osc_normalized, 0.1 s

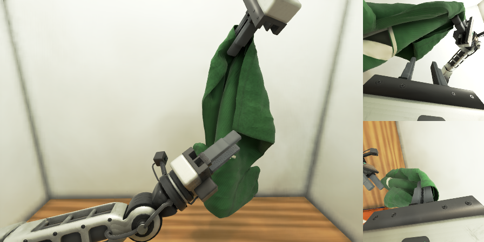R 512 -136 1378, 68 29 -67, 70 1 71, 3. L 433 -121 1189, 26 -81 52, -63 26 73, 40. Base. Head -3 14. Camera 133 -5 1314, 97 -5 -25, -5 -100 0

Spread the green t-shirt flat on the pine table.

[0.000, 0.000, 0.000, 0.000, 0.000, 0.000, 0.89, 0.009, -0.001, -0.005, -0.077, 0.060, 0.007, 0.28, 0.000, 0.000, 0.000, 0.000, 0.000]
